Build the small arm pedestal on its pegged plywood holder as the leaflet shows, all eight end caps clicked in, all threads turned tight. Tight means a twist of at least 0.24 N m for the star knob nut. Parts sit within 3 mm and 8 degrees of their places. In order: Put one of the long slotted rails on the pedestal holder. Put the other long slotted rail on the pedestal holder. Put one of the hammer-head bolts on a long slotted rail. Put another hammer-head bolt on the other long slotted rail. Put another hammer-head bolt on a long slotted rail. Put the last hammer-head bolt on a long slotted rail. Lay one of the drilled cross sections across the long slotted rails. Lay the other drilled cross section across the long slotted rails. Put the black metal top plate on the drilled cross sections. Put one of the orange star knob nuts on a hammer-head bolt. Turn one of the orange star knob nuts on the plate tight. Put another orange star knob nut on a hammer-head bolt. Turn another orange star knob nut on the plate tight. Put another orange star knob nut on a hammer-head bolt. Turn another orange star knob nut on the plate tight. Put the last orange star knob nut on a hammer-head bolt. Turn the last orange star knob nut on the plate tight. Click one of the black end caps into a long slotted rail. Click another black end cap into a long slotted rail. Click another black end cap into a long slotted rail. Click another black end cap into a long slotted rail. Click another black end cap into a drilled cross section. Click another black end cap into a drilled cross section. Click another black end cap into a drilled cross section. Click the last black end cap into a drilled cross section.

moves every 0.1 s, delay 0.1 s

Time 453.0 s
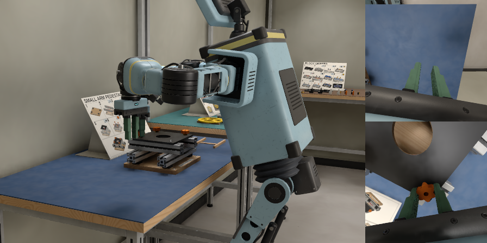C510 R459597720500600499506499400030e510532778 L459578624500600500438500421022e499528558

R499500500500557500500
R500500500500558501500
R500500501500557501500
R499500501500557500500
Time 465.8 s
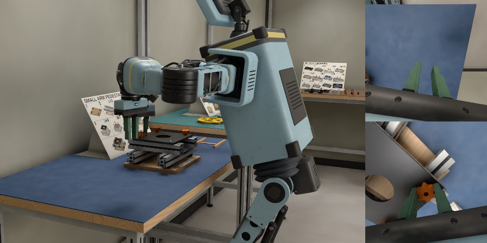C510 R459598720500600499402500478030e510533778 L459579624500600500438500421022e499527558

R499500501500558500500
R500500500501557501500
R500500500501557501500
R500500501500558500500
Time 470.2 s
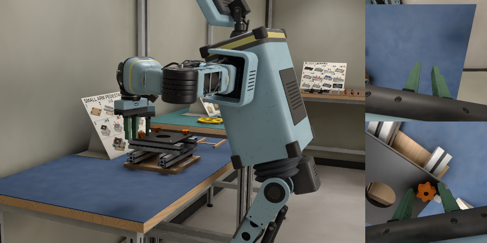C510 R459598720500600499418499443046e511534778 L459579624500600500438500421022e499527558

R500500500500443500500
R500500500500442500500
R500500500501443500500
R500500500501443500500
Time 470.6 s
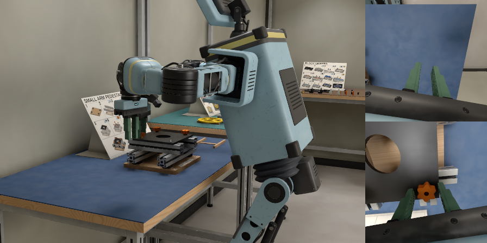C510 R459598720500600499491499400046e510533778 L459579624500600500438500421022e499527558

R500500500500447500460
R500500500500467500460
R500500500500488500463
hold
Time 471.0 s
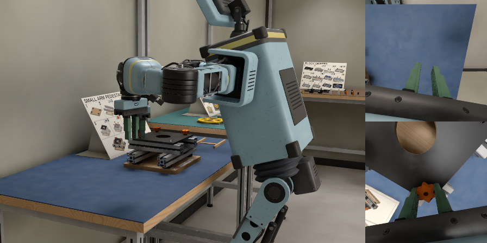C510 R459598720500600499542499409030e510533778 L459579624500600500438500421022e499527558

R500500500500505500500
R500500500500525500500
R500500500500546500500e499498500
R500500500500556500500
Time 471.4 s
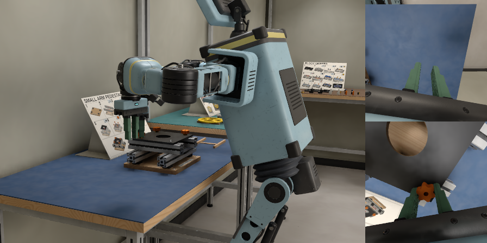C510 R459598720500600499495499400030e510533777 L459579624500600500438500421022e499528558

R500500500500557500500
R500500500500557500500
R500500500500557500500
R500500500500557501500
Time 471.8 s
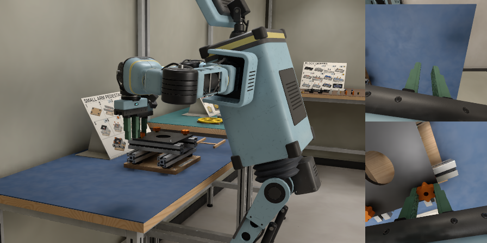C510 R459598720501600499428500431030e510533778 L459578624500600500438500421022e499528558

R500500501500557501500
R499500501500557500500
R499500501501558500500
R500500501501558501500
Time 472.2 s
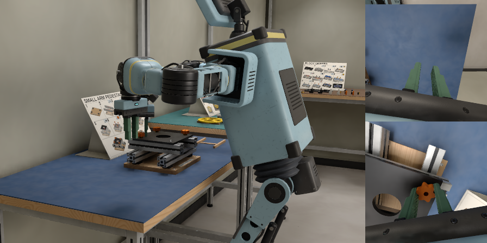C510 R459598720501600499401501511030e510534778 L459578624500600500438500421022e499528558

R500500501501558501500
R499500501501557501500
R499500501501557501500
R499500501501557500500e500498499
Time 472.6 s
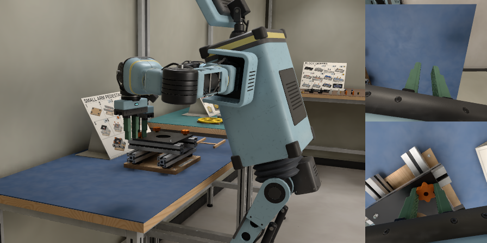C510 R459598720500600499445501583030e510535778 L459578624500600500438500421022e499528558

R500500501501557500500
R500500501501557500500
R500500501501557500500
R500500501501558500500
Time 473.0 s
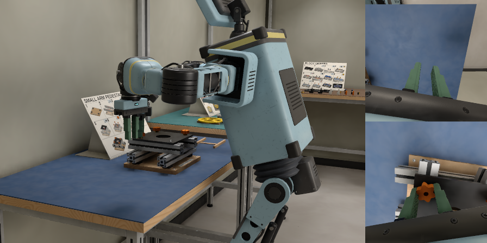C510 R458598720499600499528501596030e510535778 L459579624500600500438500421022e499528558

R500500501501558500500
R500500501501558499500
R500500501501557499500
R500500501500557499500
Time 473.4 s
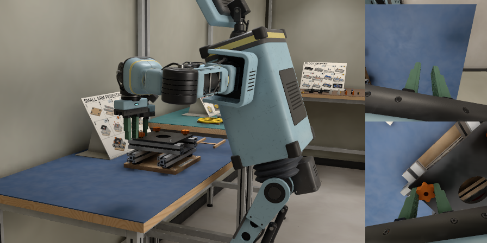C510 R459598720499600500595501531030e511536778 L459579624500600500438500421022e499528558

R500500501500554499500
R500500501500535499500
R500500501500514499500
hold
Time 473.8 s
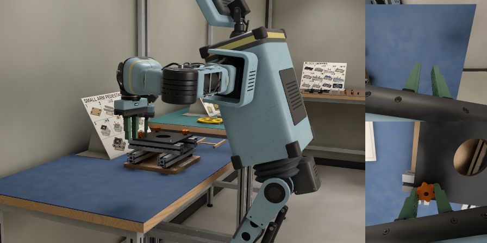C510 R458598720500600500600500493030e511537778 L459579624500600500438500421022e499528558

hold
R500500500500503500516
hold
hold
hold
